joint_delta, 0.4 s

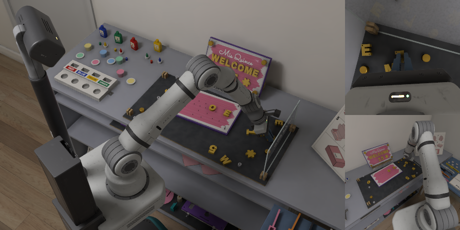R joints 8 52 95 -60 23 -81, 694 -161 31, 29 -38 -88, -79 -61 0, 8. Torso joints 532. Base. Camera -318 -828 1487, 40 54 -74, 77 -63 -5

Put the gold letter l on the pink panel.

R434465499599617583492 B500500500
